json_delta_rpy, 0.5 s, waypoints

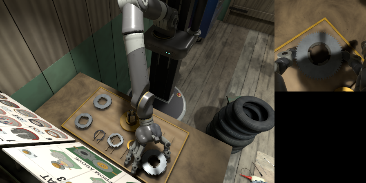R 720 293 42, 42 47 -77, 75 -66 1, 108, tips 0 -69 176, 30 101 174, 0 62 178, -30 115 164. Camera 1004 364 861, -55 -31 -77, -51 86 2

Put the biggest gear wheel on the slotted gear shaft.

{"arm": {"position": {"x": -31.6, "y": -45.8, "z": 88.7}, "rotation": {"roll": 0.6, "pitch": -0.2, "yaw": -10.4}, "grip": 0.61, "thumb": {"thumb_x": 0.0, "thumb_y": 23.5, "thumb_z": 0.1}, "index": {"index_x": 0.0, "index_y": -6.8, "index_z": 1.8}, "middle": {"middle_x": 0.0, "middle_y": -33.6, "middle_z": -3.1}, "ring": {"ring_x": 0.0, "ring_y": -15.0, "ring_z": 8.6}}}
